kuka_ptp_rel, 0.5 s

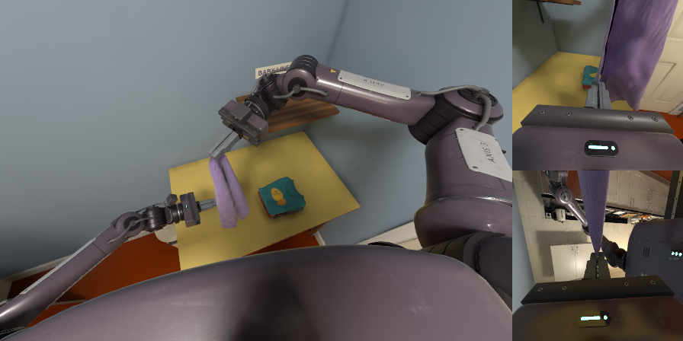R joints 87 42 -86 101 -40 65 -130, 379 32 550, -61 76 -22, -76 -64 -8, 2. L joints 6 54 -42 98 -30 30 23, 408 88 233, 23 -94 -25, -97 -24 0, 2. Torso joints 943. Base. Camera 126 -12 842, 54 -10 -83, -18 -98 0

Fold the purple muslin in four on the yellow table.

R: PTP_REL {A1 4.43, A2 2.46, A3 -1.65, A4 1.45, A5 -2.69, A6 -0.94, A7 -1.56}
R: GRIP(0.0)
L: PTP_REL {A1 -0.58, A2 5.08, A3 2.22, A4 3.52, A5 -1.26, A6 -0.51, A7 2.63}
L: GRIP(0.1)
